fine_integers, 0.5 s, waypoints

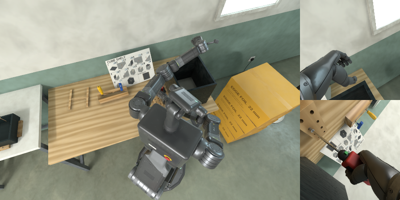R 386 296 970, 92 39 -8, -39 91 -13, 0, tips 19 38 119, 20 51 121, 6 31 98, -10 35 107, -24 47 99. L 766 199 1170, 45 3 -89, -63 -70 -34, 48, tips 15 -16 125, 21 -78 126, 4 -78 125, -12 -78 122, -27 -81 110. Base. Camera -278 -88 2033, 41 31 -86, 58 -81 -2
38596,29604,97014,-4345,16019,2012,0,1907,3764,11937,2033,5060,12075,559,3067,9808,-1021,3526,10679,-2395,4706,9933,76583,19870,116964,-26528,11037,-6158,4755,1505,-1571,12450,2091,-7808,12561,373,-7845,12502,-1237,-7848,12191,-2733,-8102,10956,0,0,0

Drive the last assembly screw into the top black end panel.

38661,29411,97028,-4349,16067,2018,0,1957,6927,10487,1939,3401,11295,631,2273,8315,-1017,3276,10464,-1921,3828,9387,76566,19868,116970,-26524,11039,-6155,4753,1458,-1621,12468,2088,-7744,12557,378,-7772,12567,-1234,-7843,12195,-2738,-8097,10959,13,-14,-2
